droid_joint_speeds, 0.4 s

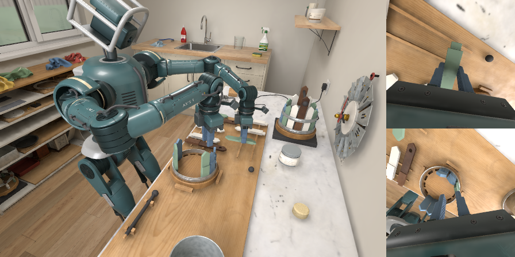R joints 101 31 -87 95 102 -94 19, 463 -98 1067, -1 7 -100, 72 -69 -6, 24. L joints 93 29 -99 77 96 -77 63, 560 140 949, 6 -10 -99, 27 -96 11, 30. Torso joints 402. Base. Camera 637 -705 1501, -30 80 -53, 93 36 2

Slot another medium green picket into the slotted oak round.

[-0.15, -0.01, 0.31, 0.02, 0.28, 0.59, 1.23, 0.78, -0.06, 0.36, 0.30, 0.40, 0.55, 0.05, 1.41, 0.81, 0.000, 0.000, 0.000, 0.000]
